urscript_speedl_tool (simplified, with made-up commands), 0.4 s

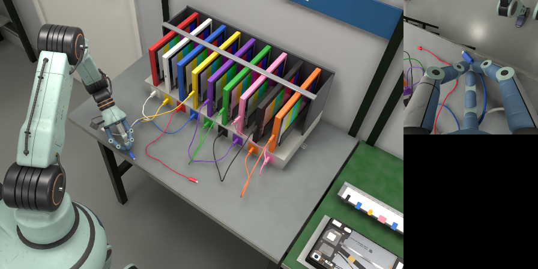R -279 1177 871, 41 69 -60, -38 73 57, 6, tips 0 -11 147, 10 6 147, -10 5 147. Base. Camera 1205, -1 79 62, 100 1 0

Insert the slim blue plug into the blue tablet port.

speedl(in_tool([0.001, -0.005, 0.017, 0.00, -0.02, -0.01]), a=5)
rq_move(244)
set_thumb([0.000, 0.000, 0.000])
set_index([0.000, 0.000, 0.000])
set_middle([0.000, 0.000, 0.000])
set_base([0.000, 0.000, 0.000])
